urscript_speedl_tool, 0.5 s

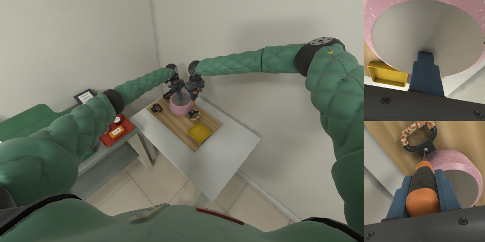R 78 704 709, 0 100 0, -89 0 -45, 29. L -8 796 790, 30 91 -30, 71 0 70, 0. Base. Head 5 53. Camera 1661, 0 81 59, 100 0 0

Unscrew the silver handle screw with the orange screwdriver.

speedl(in_tool([0.003, 0.003, 0.001, 0.00, 0.00, 1.99]), a=5) # right
rq_move(255) # right
speedl(in_tool([0.000, 0.000, 0.000, 0.00, 0.00, 0.00]), a=5) # left
rq_move(255) # left
set_base([0.000, 0.000, 0.000])
set_head([0.00, 0.00])
